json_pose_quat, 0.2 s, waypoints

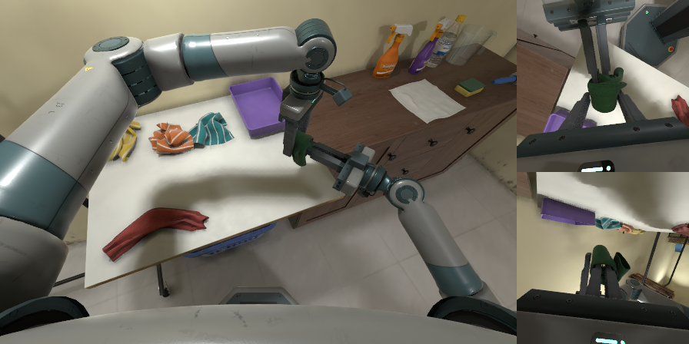R 523 -120 985, 56 83 0, -83 56 0, 8. L 538 -100 971, -1 0 -100, -83 56 1, 62. Base. Head 0 56. Camera 126 -2 1446, 56 0 -83, 0 -100 0
{"right": {"position": [0.523, -0.120, 0.985], "rotation": [0.624, -0.332, 0.626, 0.329], "gripper": 0.008}, "left": {"position": [0.538, -0.100, 0.971], "rotation": [0.003, 0.470, -0.883, -0.002], "gripper": 0.062}, "base": [0.000, 0.000, 0.000], "head": [0.000, 0.977]}

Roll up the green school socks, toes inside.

{"right": {"gripper": 0.009}, "left": {"rotation": [0.000, 0.470, -0.883, -0.001], "gripper": 0.051}, "head": [0.001, 0.977]}
